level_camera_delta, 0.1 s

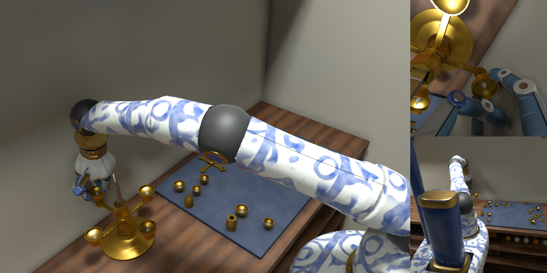R -285 673 677, -13 98 12, -76 -18 63, 41, tips 0 28 103, 26 12 151, -26 12 151. Base. Camera 802, -2 60 80, 100 3 0

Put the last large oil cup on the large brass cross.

R501505501500500500485i490499498m511497498 B500500500
